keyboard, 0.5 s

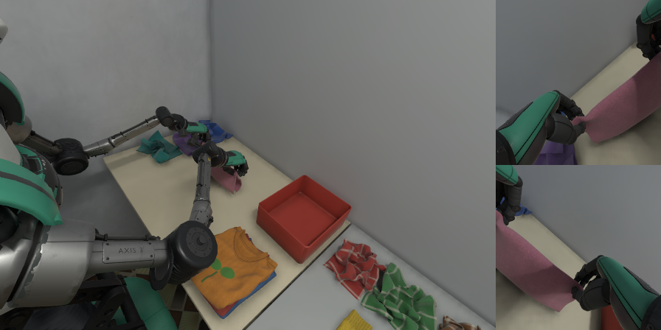R -9 604 687, 15 98 14, 66 -20 72, 2, tips 17 42 122, 21 60 125, 4 59 125, -13 55 122, -28 57 109. L -147 602 845, 15 98 12, -80 19 -57, 1, tips 17 -41 123, 22 -59 126, 4 -56 125, -13 -52 122, -28 -54 109. Base. Camera 707, 5 63 77, 100 -8 0

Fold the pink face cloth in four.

R> a28 f16 s24 i3 l2 x2 L> a27 f16 s24 i2 l3 x1
